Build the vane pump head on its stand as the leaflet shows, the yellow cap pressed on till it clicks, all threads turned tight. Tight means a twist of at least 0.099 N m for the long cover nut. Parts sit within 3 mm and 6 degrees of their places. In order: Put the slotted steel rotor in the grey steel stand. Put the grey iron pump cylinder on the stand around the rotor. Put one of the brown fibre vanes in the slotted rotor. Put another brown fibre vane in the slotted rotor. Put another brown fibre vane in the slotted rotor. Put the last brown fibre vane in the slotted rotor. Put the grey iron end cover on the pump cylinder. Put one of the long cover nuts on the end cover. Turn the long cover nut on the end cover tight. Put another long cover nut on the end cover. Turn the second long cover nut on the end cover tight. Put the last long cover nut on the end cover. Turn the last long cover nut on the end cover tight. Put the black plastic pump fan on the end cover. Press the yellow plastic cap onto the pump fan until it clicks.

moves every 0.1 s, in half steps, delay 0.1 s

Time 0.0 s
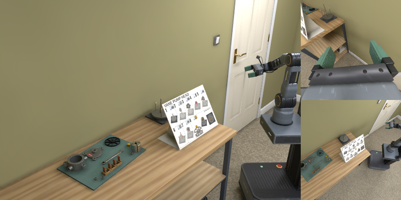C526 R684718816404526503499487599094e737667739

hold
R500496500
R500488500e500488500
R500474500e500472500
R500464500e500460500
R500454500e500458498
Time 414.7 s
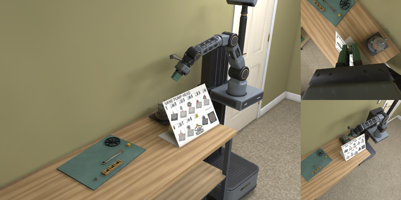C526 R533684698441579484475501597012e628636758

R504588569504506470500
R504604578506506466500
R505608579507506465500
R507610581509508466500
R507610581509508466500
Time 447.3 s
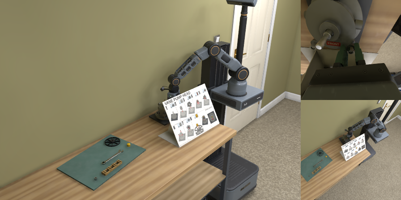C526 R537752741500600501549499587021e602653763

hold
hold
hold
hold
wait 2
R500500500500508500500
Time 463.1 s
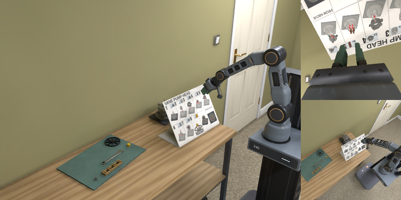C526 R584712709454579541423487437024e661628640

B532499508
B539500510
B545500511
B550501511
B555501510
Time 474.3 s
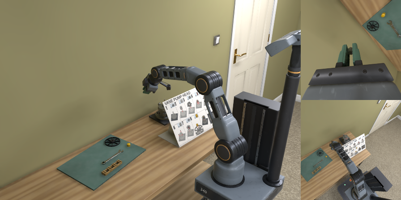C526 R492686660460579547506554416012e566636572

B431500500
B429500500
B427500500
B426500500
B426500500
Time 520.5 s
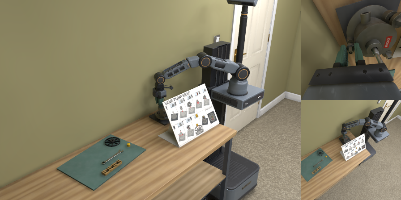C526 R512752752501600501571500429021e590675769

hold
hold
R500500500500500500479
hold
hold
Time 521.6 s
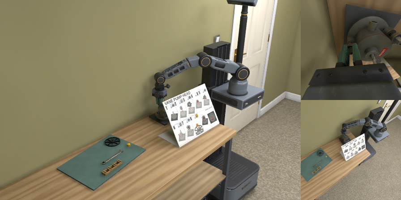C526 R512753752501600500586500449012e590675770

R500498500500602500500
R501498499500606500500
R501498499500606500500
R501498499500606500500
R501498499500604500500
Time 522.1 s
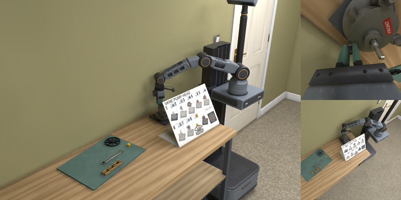C526 R512753752501600501515501401012e590675770

R501498499499606501500
R501498499499606501500
R501498499500606500500
R501498499500606500500
R501498499500606500500
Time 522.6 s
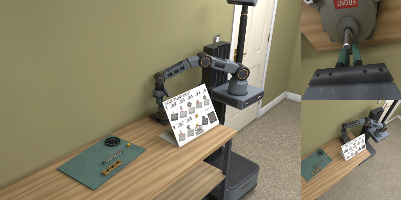C526 R512753752501600501425501433012e590675770

R500498497500606500500
R500498497500604500500
R500498497500606500500
R500498497501602501500
R500500500500490500500
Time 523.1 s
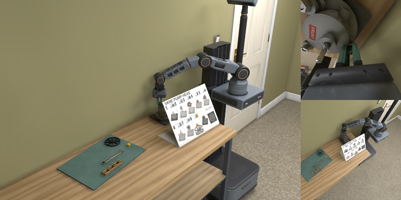C526 R512753752501600501403501525012e590676770

hold
hold
hold
hold
R501500499500510500500
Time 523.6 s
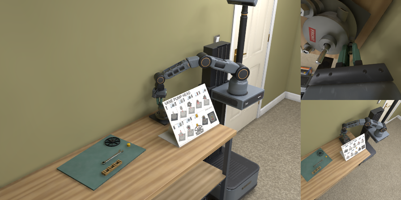C526 R512753752501600501402501521012e590676770

R501500499500518500500
R500500500500514500500
hold
hold
R500500500500528500500
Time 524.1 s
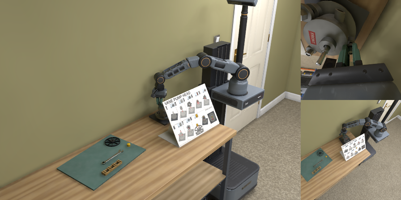C526 R512753752501600501404501529012e590676770

R500500500500550500500
R500500500500538500500
hold
R500500500500504500500
hold
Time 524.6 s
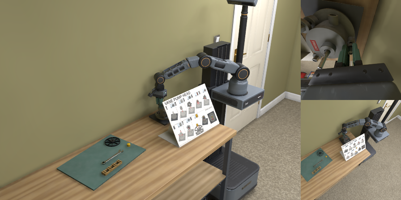C526 R512753752501600501414501551012e590676770

hold
R500500500500502500512
hold
hold
hold
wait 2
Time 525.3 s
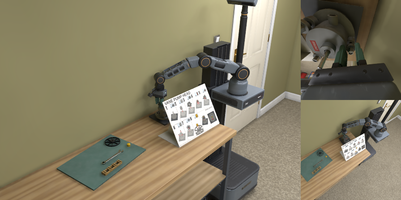C526 R512753752501600501415501552024e590676770

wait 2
R501476499
R501448499
R503416489497500503500
R506398475491502505500
R511394445481504512500
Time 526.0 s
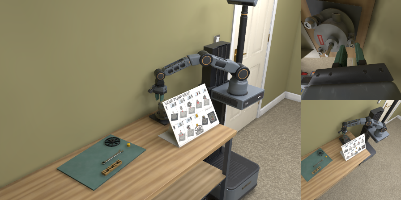C526 R512743751501600500415501552024e592671770

R518402420476504518500
R522408399468506522500
R524412389465506525500
R523412387464506526500
R523414387463508525500
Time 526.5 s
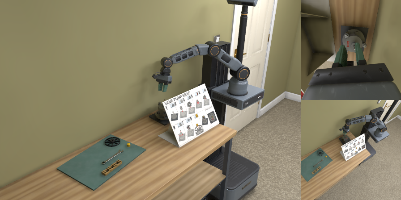C526 R517716729483596477417499556024e604653767

R523416390464508523500
R521422400468506522500
R516438424476504518500
R510460449483502511500
R505480476491502505500
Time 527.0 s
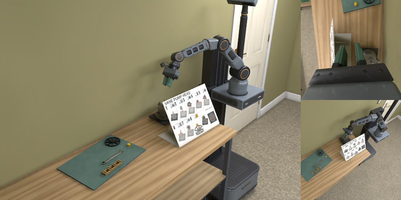C526 R522695702462580453421499562024e616644763

hold
hold
hold
hold
hold
R500500500 B503500499
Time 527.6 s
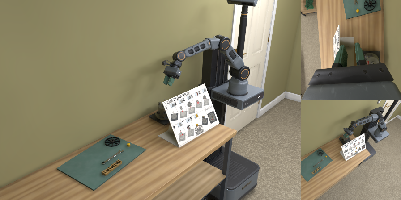C526 R523693699460577450422500562024e617643763

B511500498
B522500496
B534500494
B545500491
B553499489
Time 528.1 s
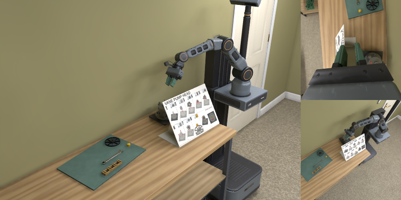C526 R527693694460577450422500563024e623643757

B559499488
B564499489
B566499489
B565499488
B562499489
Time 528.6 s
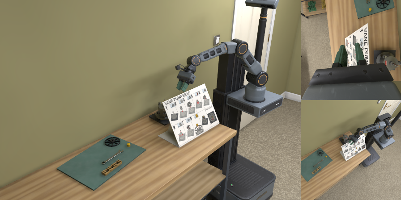C526 R544693675457577452425500566024e642643733

B557499490
B550500491
B542500493
B531500494
B519500495
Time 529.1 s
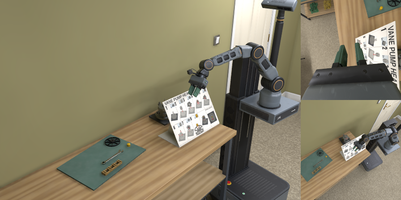C526 R559693656456577454428500569024e658643712

R497500503
B503500496
B505500489
B510500480
R501500498 B514500472
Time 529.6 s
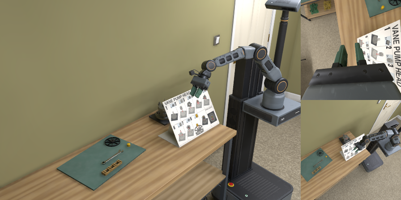C526 R560693655455577455429500571024e661643708

R499500502 B517499466
B521499459
B524499453
B528499448
R500500500 B531498441
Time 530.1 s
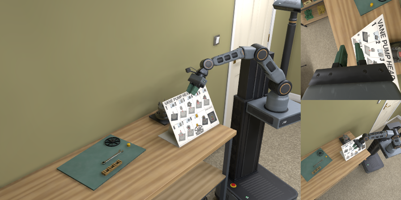C526 R555693666449577461439500579024e662643704

B534498436
B536498432
R500500500 B538497429
R500500500 B540497423
B541497421
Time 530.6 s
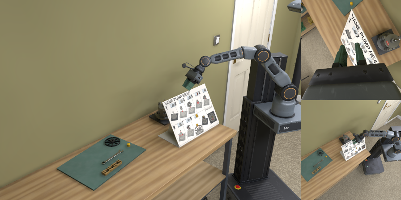C526 R551693687441577475461500592024e664643698

R500500500 B542496420
B544496417
B544496418
B544496419
B544496418
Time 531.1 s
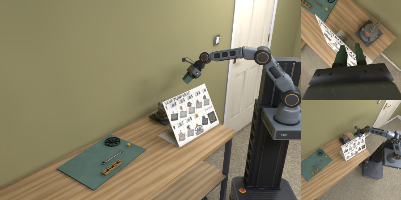C526 R553693714436577494491500600024e664643690

B543496420
B542496421
B541497424
B539497427
B537497430
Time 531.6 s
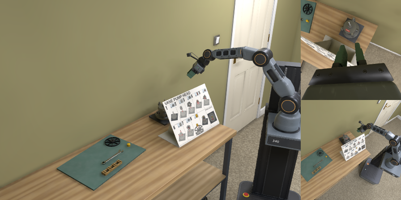C526 R563693738437577514521500598024e661643681

B535497433
B532497440
B529498446
R500500500 B526498452
B523498458
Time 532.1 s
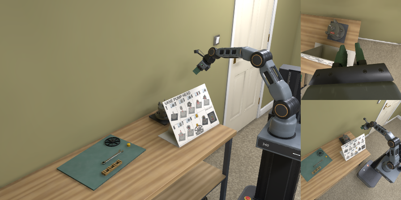C526 R576693755443577529545500590024e657643676

B520498464
R500500500 B516499472
R499500498 B512499479
B508499485
R499500498 B504499491
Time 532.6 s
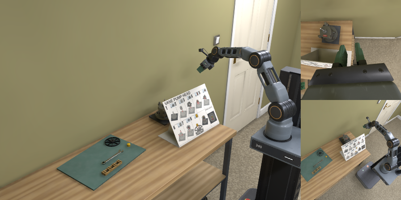C526 R583693762447577536556500583024e654643673

B503499496
B507499498
R500498500 B514499499
B522499502
B530499506
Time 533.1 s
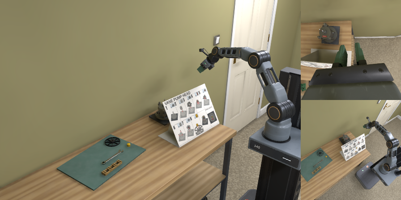C526 R583693762448577537558500582024e652643671

B538500509
B544500511
B550501511
B556501510
B561501510
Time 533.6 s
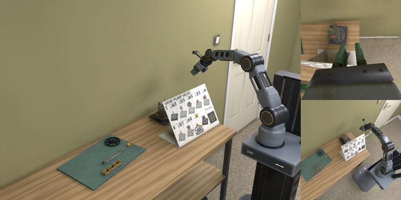C526 R566693744448577537557500582024e633643651

B564501508
B567502509
B570502508
B572502506
B572502503
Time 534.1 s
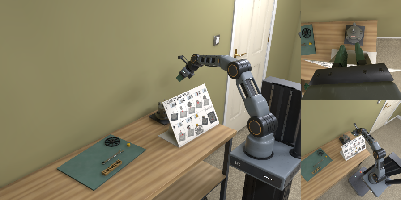C526 R541693720447577536556500583024e612643630

B572502503
B571502502
B568502501
B565501500
B562501499
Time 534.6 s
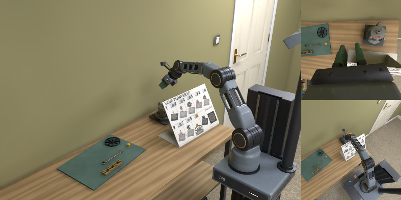C526 R512693690446577535555500584024e585643602

B557501499
B552501500
B546501499
B539501499
B532501499
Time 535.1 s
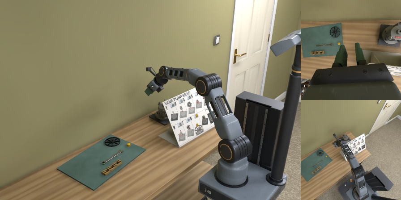C526 R490693666446577535554500584024e561643577

B524501499
B517501498
B509501498
hold
hold
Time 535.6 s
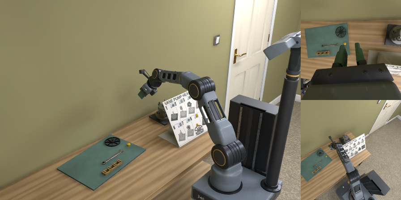C526 R484693659447577535555500584024e556643571

hold
hold
hold
hold
hold
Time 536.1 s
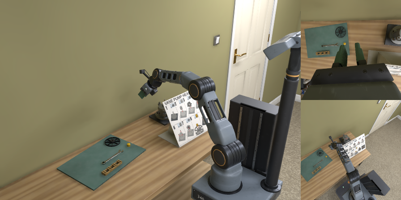C526 R484693659446577535554500584024e556643571

hold
hold
hold
R497486500 B500500500
R494476499501500502500
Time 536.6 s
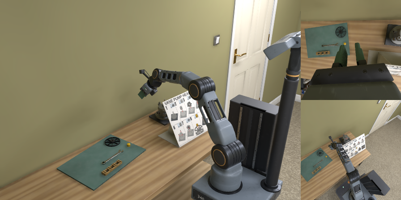C526 R484693659446577535554500584024e556643571

R483490498502498503500
R469516496503498508520
R448556495506496511500
R435588492507496512500
R430606491508494514500
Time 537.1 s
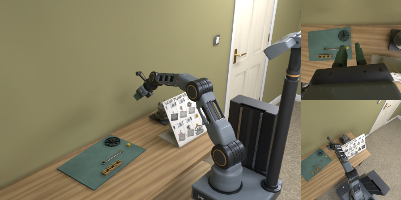C526 R473701658440571536552500585031e552647573

R427608491510494515500
R427608491510496515500
R426610489510496515500
R427610491510494515500
R428608493510494515500
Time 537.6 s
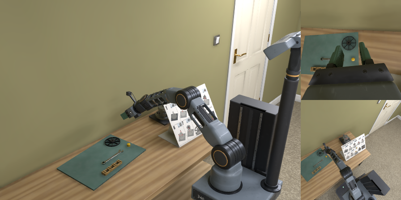C526 R455727655430560538548500588044e542658578

R432606495510496515500
R440598498507496512500
R460576504505498509500
R478550507
R491524505
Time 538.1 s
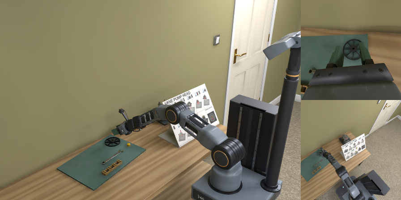C526 R441752655423550539545500589044e531681583

hold
hold
hold
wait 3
R489518506
R477538513
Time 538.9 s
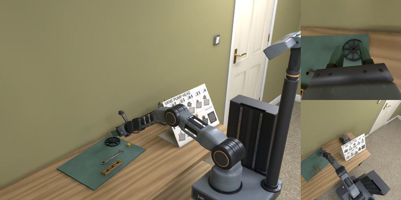C526 R440753655423550539545500589044e530685584

R470554516
R468554517500498500500
R476546511
R485536507
R492518503
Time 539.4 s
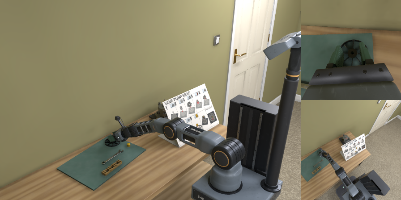C526 R433766659423551538545500590044e527707585

R497508502
hold
R500500500500500500460
R500498500500500500460
R500500500500502500460
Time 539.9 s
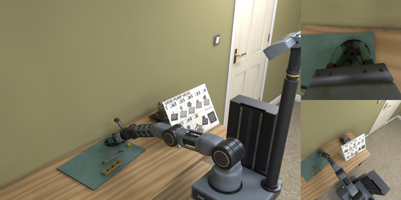C526 R432768660423550538545500590044e528714584

hold
R500500500500500500464
hold
hold
hold
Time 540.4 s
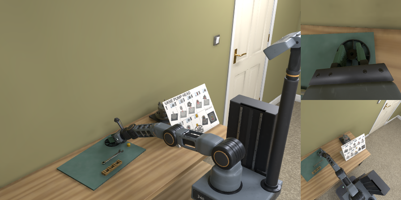C526 R432768660423550539545500589029e528714584

R502478499
R502452499
R507420499
R514400499
R529382498
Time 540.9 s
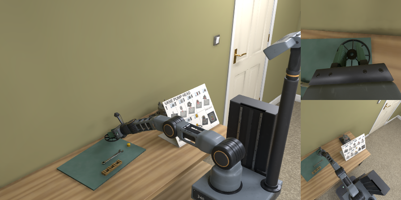C526 R433756660423550539545500589029e527702585

R542380495
R550380496500500500500
R556382497
R559384497
R560384496499502498500
